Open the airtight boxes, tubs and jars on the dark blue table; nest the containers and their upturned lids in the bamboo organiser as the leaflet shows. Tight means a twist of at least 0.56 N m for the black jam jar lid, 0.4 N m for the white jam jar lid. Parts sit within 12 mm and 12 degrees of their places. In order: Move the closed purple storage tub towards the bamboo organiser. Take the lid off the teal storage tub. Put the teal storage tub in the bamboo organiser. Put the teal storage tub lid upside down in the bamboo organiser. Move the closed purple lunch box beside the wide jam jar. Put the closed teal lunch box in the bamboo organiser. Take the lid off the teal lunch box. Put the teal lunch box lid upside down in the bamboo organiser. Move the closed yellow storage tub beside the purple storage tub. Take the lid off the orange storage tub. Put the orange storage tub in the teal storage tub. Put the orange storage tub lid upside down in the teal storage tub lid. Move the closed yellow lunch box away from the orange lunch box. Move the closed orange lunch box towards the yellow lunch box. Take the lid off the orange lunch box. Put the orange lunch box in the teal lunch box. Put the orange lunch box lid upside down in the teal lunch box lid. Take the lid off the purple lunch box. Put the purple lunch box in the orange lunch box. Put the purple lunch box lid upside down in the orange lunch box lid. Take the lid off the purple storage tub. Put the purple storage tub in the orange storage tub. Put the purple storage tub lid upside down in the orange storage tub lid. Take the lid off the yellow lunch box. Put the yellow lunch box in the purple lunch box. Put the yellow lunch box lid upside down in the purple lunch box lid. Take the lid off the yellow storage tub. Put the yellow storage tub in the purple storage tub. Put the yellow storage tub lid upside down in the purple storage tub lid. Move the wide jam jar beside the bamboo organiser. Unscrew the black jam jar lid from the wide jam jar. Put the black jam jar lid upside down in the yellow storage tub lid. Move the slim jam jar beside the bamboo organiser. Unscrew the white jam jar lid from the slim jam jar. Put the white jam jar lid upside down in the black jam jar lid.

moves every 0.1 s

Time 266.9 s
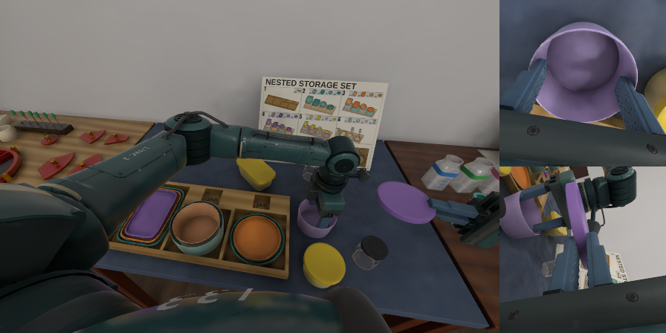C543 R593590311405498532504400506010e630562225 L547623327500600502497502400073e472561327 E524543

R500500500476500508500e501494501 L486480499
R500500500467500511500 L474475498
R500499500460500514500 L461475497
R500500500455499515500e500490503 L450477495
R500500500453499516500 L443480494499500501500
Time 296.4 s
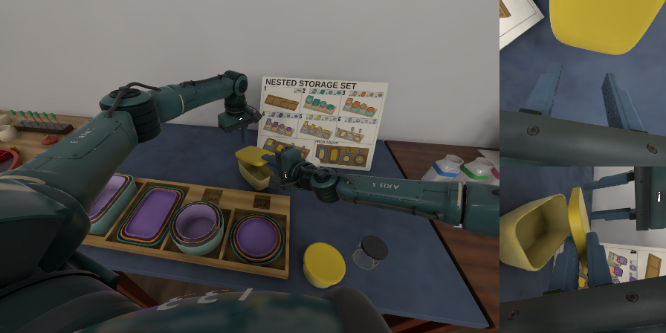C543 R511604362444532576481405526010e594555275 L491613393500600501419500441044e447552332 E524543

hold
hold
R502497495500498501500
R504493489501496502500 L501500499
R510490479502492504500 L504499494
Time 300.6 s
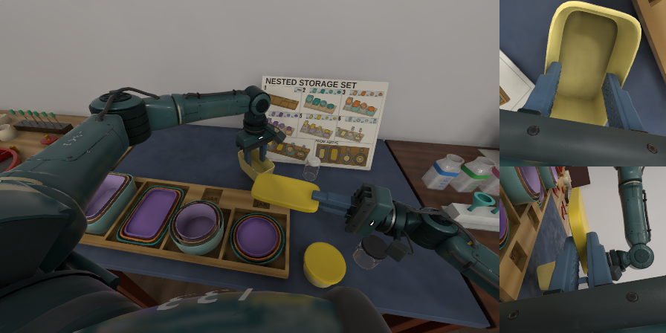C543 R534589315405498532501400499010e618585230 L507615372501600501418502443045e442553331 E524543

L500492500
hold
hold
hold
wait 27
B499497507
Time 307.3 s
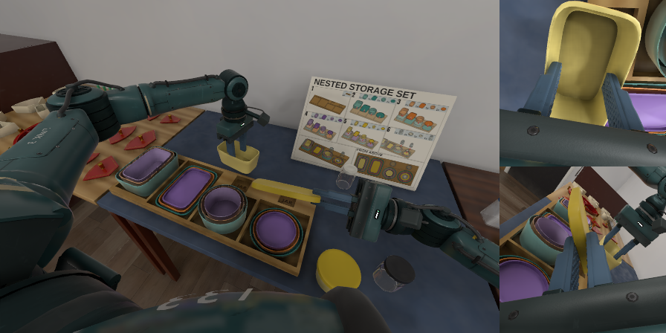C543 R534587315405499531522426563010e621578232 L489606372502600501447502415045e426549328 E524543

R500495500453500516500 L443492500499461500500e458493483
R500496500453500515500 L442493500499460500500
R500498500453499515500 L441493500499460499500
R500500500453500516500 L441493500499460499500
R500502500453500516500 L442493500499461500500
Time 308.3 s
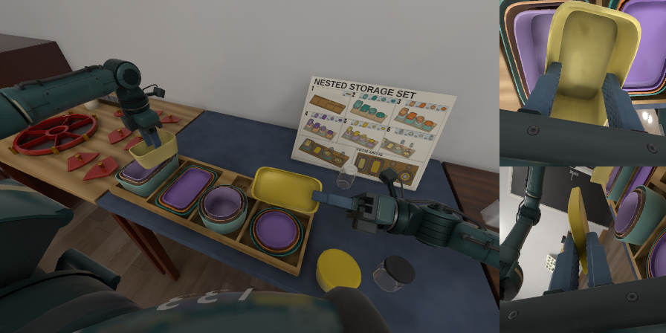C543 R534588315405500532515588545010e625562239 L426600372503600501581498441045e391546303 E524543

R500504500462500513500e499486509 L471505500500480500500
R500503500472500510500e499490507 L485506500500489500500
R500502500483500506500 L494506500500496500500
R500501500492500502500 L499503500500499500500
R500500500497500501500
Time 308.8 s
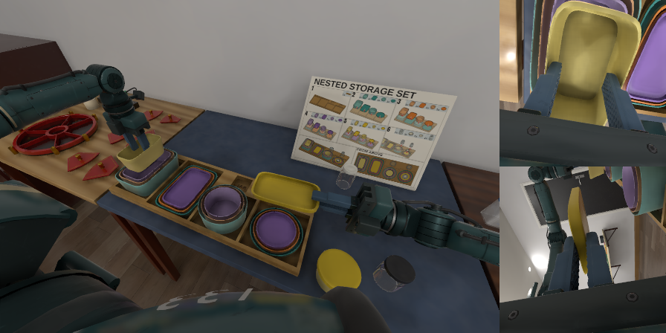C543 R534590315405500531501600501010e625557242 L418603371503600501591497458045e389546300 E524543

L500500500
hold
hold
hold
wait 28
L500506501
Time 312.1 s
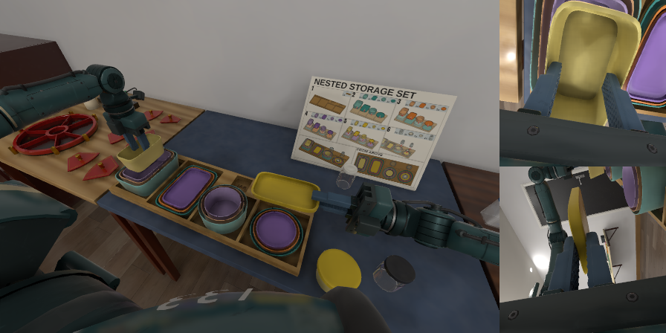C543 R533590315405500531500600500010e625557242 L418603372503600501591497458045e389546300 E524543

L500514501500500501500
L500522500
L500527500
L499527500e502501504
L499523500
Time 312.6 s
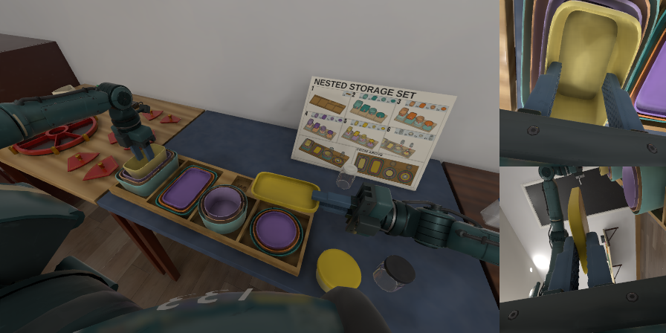C543 R533590315405500531500600500010e625557242 L418615372502600501591498458045e390547302 E524543

L500515500
L500509499500500500490
L500503500500500500490
L500501500500500500490
L500500500500500500490
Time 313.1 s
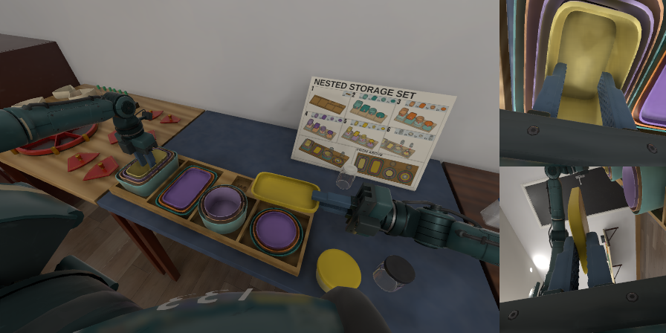C543 R533590315405500531500600500010e625557242 L418620372503600501591498458035e390548302 E524543

hold
hold
hold
hold
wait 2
R494500504 L500494500
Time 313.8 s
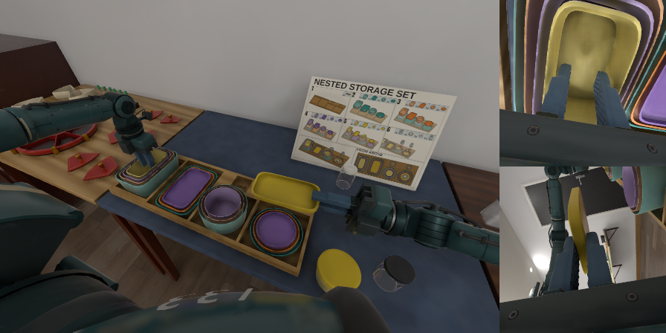C543 R533590315405500531500600500010e625557242 L418620372503600501591498458026e390548302 E524543

R486500508 L500487500
R477501513 L500477500
R468502518 L500468500
R459503523 L500462500
R453503527 L500458500
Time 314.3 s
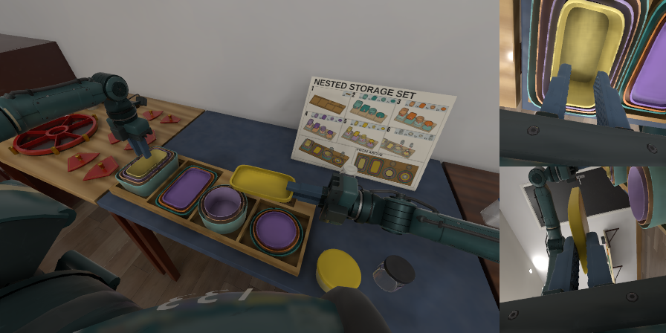C543 R519590324405500531500600500010e616562254 L418605372502600501591498458026e389546301 E524543

R451503528 L501457500
R452503527 L503458499500502500500
R457503524 L510464496500507501500
R464502521 L520472491500514501510
R475501516 L534482485500524501500
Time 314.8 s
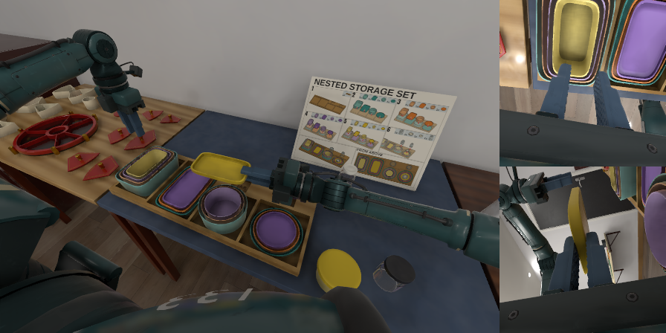C543 R494592337405500531500600500010e597567270 L422584370502600502586499448026e389543301 E524543

R484501510 L545491480500532501500
R493501504 L552497477499536501500e508496508
R498500501 L556500475499539500500
L557500474500541500500
L557501474500541501500
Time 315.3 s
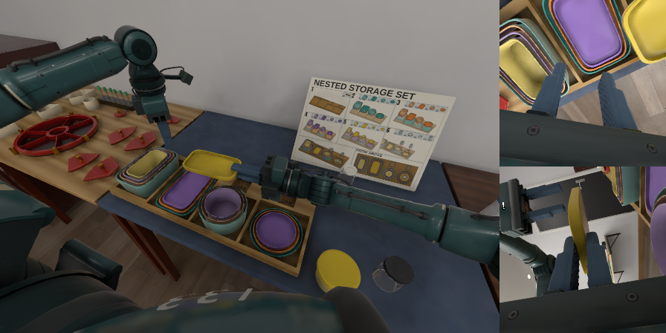C543 R489593340405500532500600500010e593568273 L451583357500600501531501405036e394543307 E524543

L556501475500539500500
L552502477499536500500e525497521
L542505481499529500500
L530506486500521500500
L517507492500513500500
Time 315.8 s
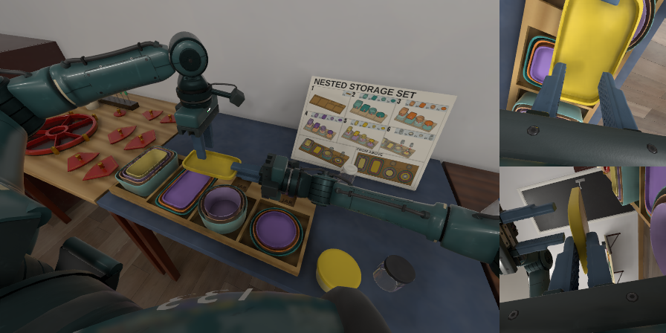C543 R489592340405500531500600500010e593568273 L475584345499600501471501404036e406541318 E524543

L507506497
L502504500500501499500
hold
L500500500
hold
hold
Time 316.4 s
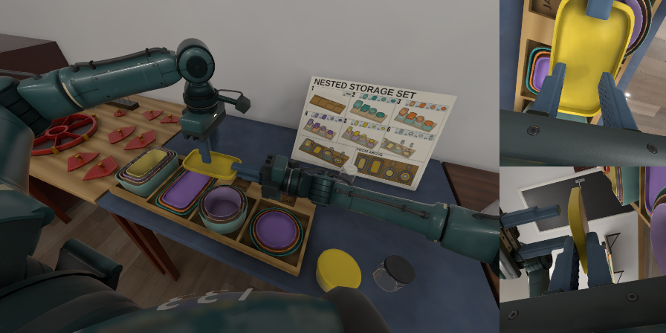C543 R489592340405500531500600500010e593568273 L478585345500600501466501406036e407542319 E524543

L499504500
L498508499
L498511499
L499512500500500501500
L499510500
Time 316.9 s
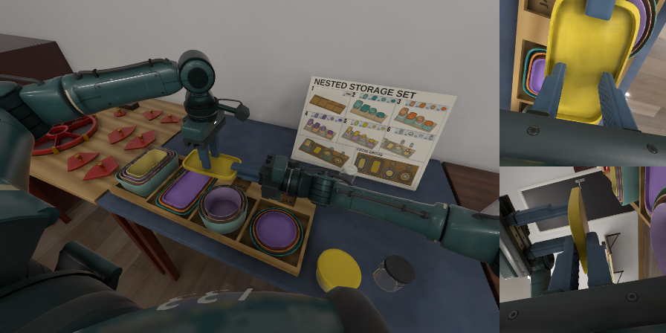C543 R489592340405500531500600500010e593568273 L477590344499600501466501406036e407544318 E524543

L500505500
L500502500
L500502500500500500528
hold
hold
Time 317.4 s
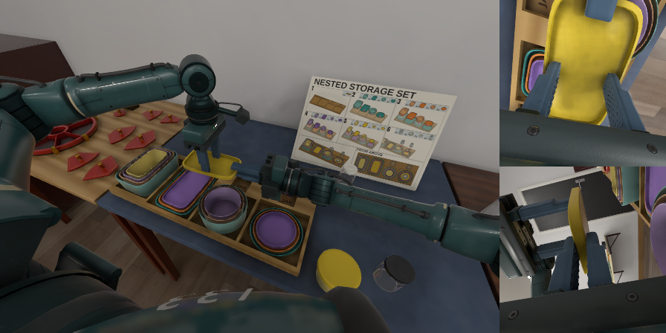C543 R489592340405500531500600500010e593568273 L477592344499600501466501406051e407544318 E524543

hold
hold
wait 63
R500500500500501500521
hold
hold
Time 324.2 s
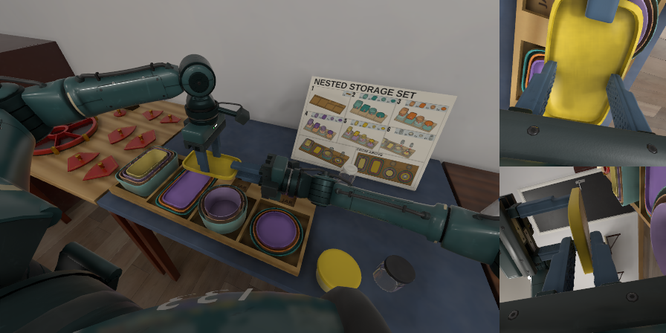C543 R489592340405500532500600500022e593568272 L477592344499600501466501406054e407544318 E524543

hold
hold
hold
R502500500
R507500498
R514500495
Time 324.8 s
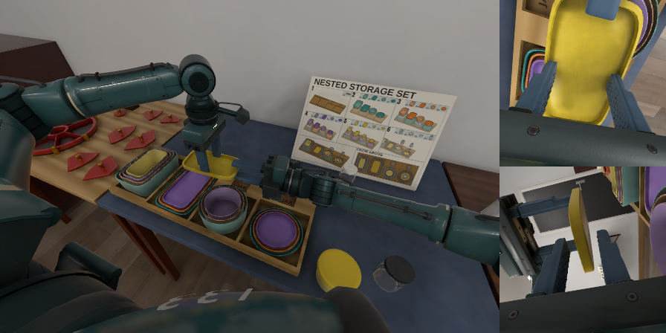C543 R491592339405500532500600500031e594568272 L477592344499600501466501406054e407544318 E524543

R522500492
R527500491 L499501500500499500500
R523500492 L496503502500494500500
R515500494 L492507504500488500500
R507499497 L487514506500478499500
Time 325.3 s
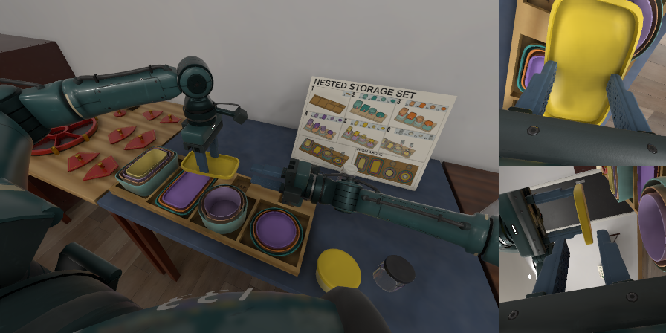C543 R502592335405500532500600500031e603566266 L475593345499600501475501403054e405545317 E524543

L482519508500469499500
L477523511500462500500
L474526512500458500500
L473528512500456500500e488503489
L474528512500456499500e490503490
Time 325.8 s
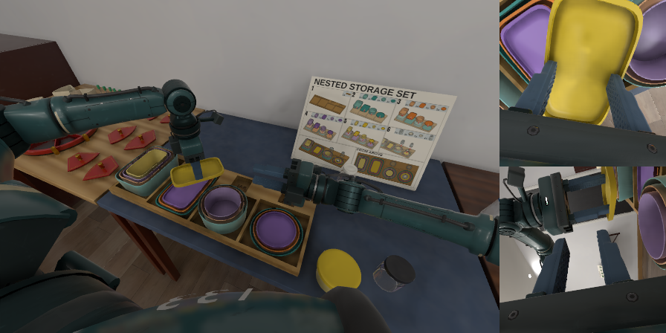C543 R503592335405500532500600500031e603566266 L463607351500600500546501411054e398548311 E524543

L476528512500458499500e491504491
R500501500 L478528511500462500500e493504493
L483524508500471500500
L488519505500480500500
L493513503500490500500
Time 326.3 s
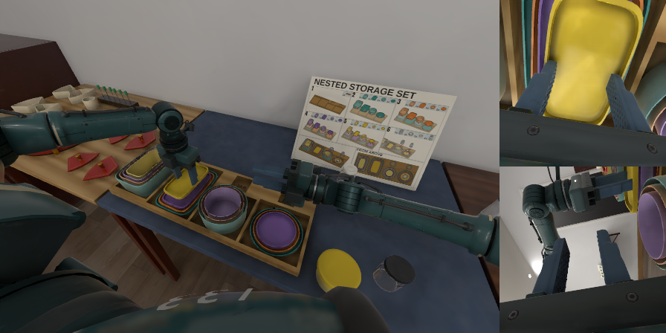C543 R503592335405500532500600500031e603566266 L452621356501600500590499456054e395550308 E524543

L497508501500496500500
hold
hold
hold
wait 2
R500500501
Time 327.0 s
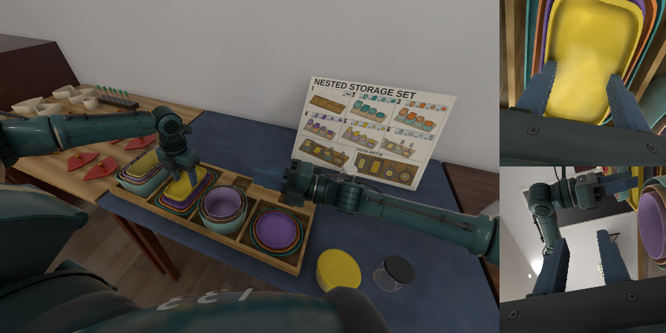C543 R503592335405500532500600500031e603566266 L452623357501600500591499459054e395551308 E524543

hold
hold
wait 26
L500506500501501500500
L500512499501502500500
L501513499
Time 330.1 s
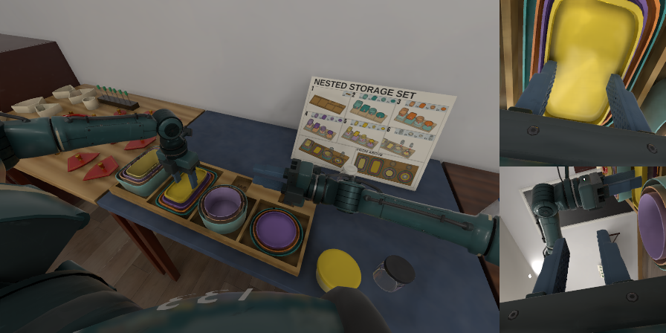C543 R503592335405500532500600500031e603566266 L452625356501600501591500458054e396551308 E524543

L500509500500500500490
L500505500501500500490
L500502500501500500492
L500500500
hold
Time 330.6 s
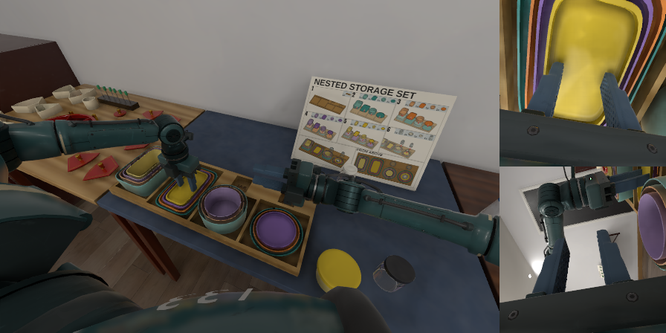C543 R503592335405500532500600500031e603566266 L452628356501600502590500457041e396552308 E524543

hold
hold
hold
L500496500
L500491500
L500487500
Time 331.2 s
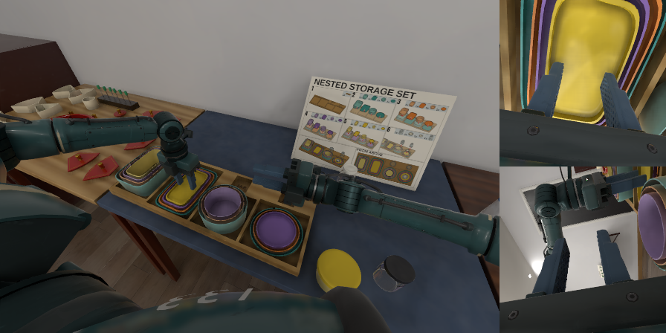C543 R503592335405500532500600500031e603566266 L452625356501600502591500457041e396552308 E524543

L500486500
L500487500
L500490500
L500494500
hold
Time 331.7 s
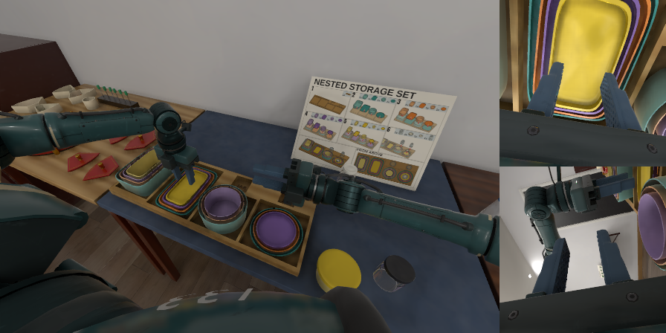C543 R503592335405500532500600500031e603566266 L452620356501600502591500457041e395550307 E524543

hold
hold
B505500500
B517500499
B531500499
B538499500
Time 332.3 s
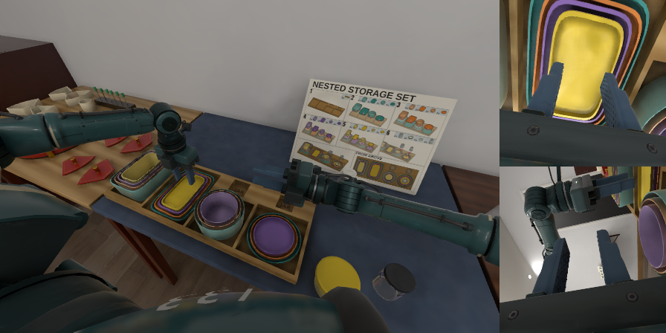C543 R503592336405500532500600500031e603566266 L452620357501600502591500457041e395550308 E524543

B533499500
B519499500
hold
hold
hold
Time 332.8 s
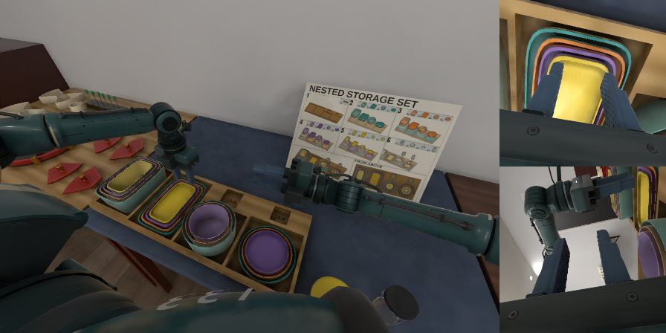C543 R503592335405500532500600500031e603566266 L452620356501600502591500457041e395550308 E524543

hold
hold
hold
R496494495504498502496
R490487489509497504500
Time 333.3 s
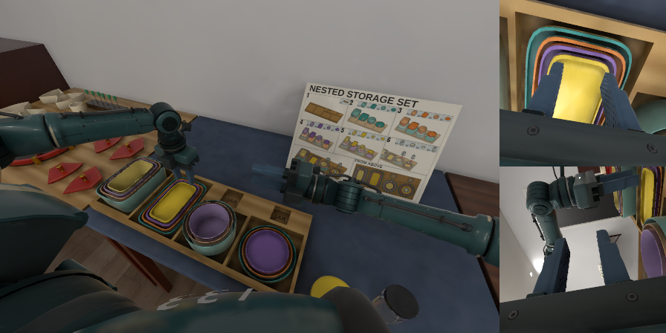C543 R502590334405496530498600505027e603566266 L452620356501600502591500457041e395550307 E524543

R483478481515495507500
R480469474521493509500
R479460468528493512500
R482454465533495515500
R489453464536498516500
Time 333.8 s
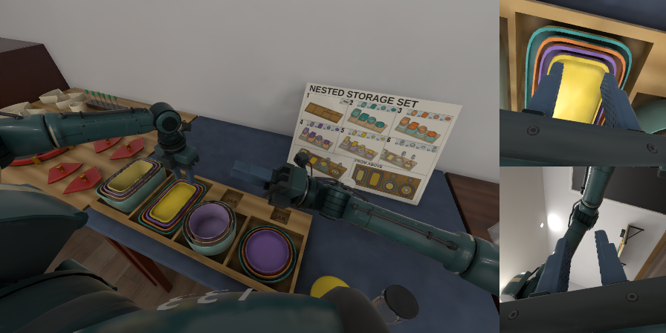C543 R492569318407465511475583551027e600577263 L452620356501600502591500457041e395550307 E524543

R498455466537502516500 L501499499500501500503
R507458468538507515500 L505497495500503500500
R515462470538511515500 L511493490500507500500
R522468473538515515500 L520488482500513500500
R527475476538519514500 L529484475500519500500
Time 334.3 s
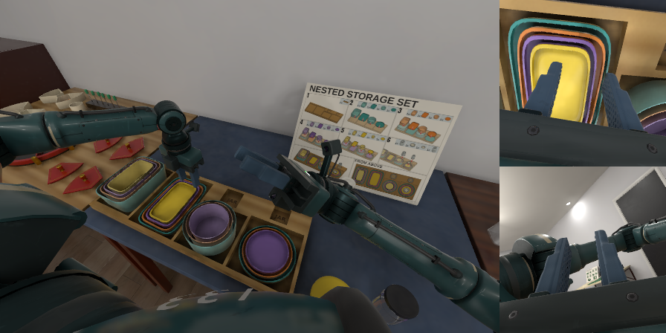C543 R500549301421439492476519595027e598589256 L458616350501600502583500444044e395550308 E524543

R530483480538524511500 L536483468500523501500
R533491483536528509500 L541484464500526501500
R534500485534530506500 L543489462500528500500
R534508487532533503500 L544494461499528500500e525501521
R534516490530534499500 L544497460499528501500
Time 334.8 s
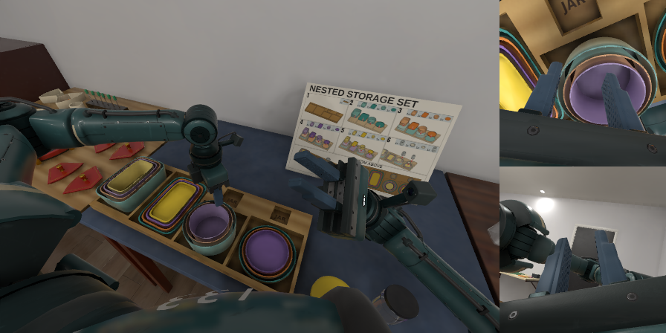C543 R518548293423436495533455583027e603599238 L481610330500600502545502410044e405551316 E524543

R533523492527535495500 L545499460500529500500
R531530492523535490500 L545500460500529500500
R530535492519534487500 L544500460499529500500
R530540492516532484500 L545500460499529500500e556504519
R530544490512530480500 L545500460500528500500e561503515
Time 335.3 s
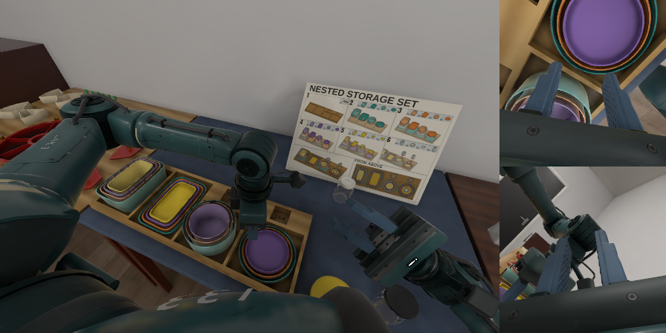C543 R535567288416453526553420528027e610600208 L506610307500600502490502401044e431554329 E524543

R529548487508528478500 L545499460500529500500e563502510
R528550484505525476500 L544499461499529500500
R528551480502521475500 L541501463499526500500
R527551476499518474500 L536503467500523499500
R525549472497515475500 L527506475500518499500
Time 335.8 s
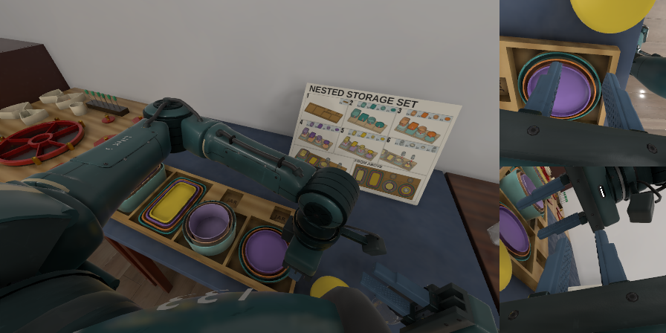C543 R551595277421492561516402507027e616582177 L528611288500600502443502418044e464556330 E524543

R523547469495512476500e510450471 L519508483500512500500
R520543471493509479500e511452482 L510508491500506500500
R515537474492507482500e506464490 L504506497
R508528482494505486500e502480495 L500504500
R501519491496503491500
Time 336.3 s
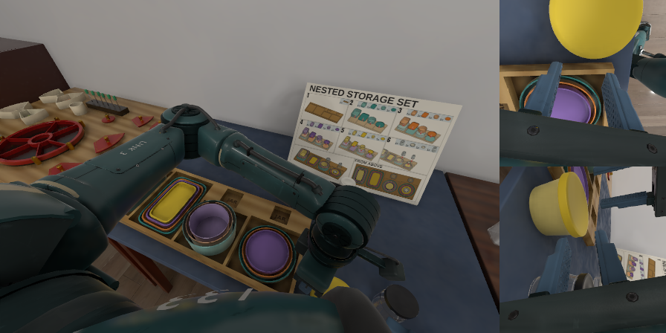C543 R559615264433525570483403518027e619561167 L532614284500600502437502422044e472558328 E524543

R498511499
R495505502
hold
R499500501
hold
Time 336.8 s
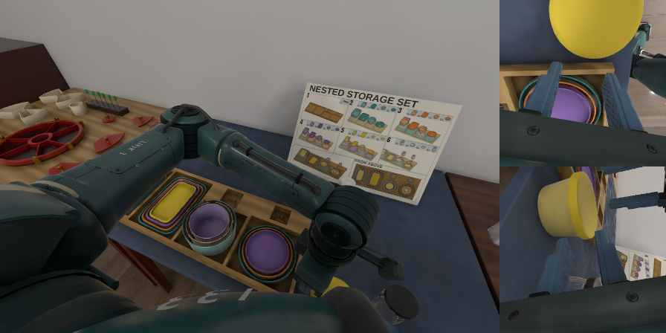C543 R558617265434526570482404519027e619563167 L532614284500600502437502422044e471558328 E524543

R500500500500500499500
hold
hold
R493503507 L500509501499501500500
R486505513500500501500 L500517501
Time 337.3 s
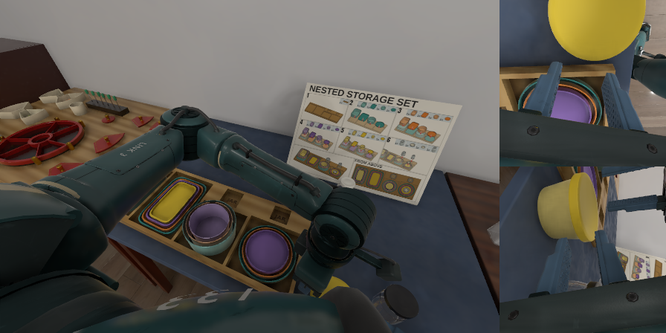C543 R556618267434527570481404519027e619564169 L532617285500600501436501423044e471559328 E524543

R486504513 L500519501
R489504509 L500516500
R492503506 L500512500500500499500
R494501505 L500508501
R496497503 L500504500
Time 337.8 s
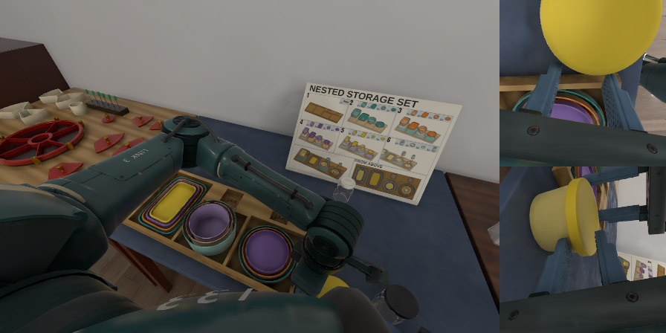C543 R550619271434526570482404519027e619572173 L532623285500600501436501423044e470563327 E524543

R498493501 L501501499
R499495501 L504500497
R498498502 L506500494
R497499503 L508500493
R494497504500500500500 L510499491
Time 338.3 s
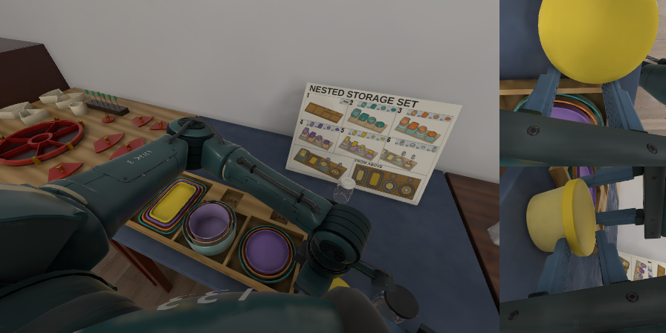C543 R551618272434528570480404520028e621570174 L533623284499600503437501422044e472563327 E524543

R491495505501500499500 L511500490
R489494506503500498500 L511500489
R489494506506500494500 L509500489
R488494506508500490500
R488494505509500489500
